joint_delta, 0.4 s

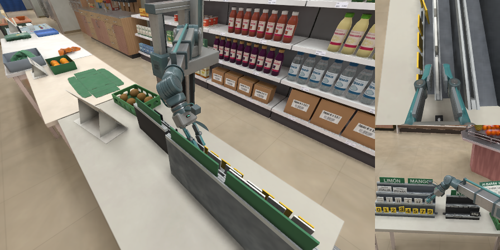R joints 47 89 119 123 32 -62 125, 675 -517 132, 65 -1 -76, -1 -100 1, 17. Torso joints 649. Camera 993 -832 594, -59 50 -64, 67 75 -3

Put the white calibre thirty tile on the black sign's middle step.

R500496500500501504497500
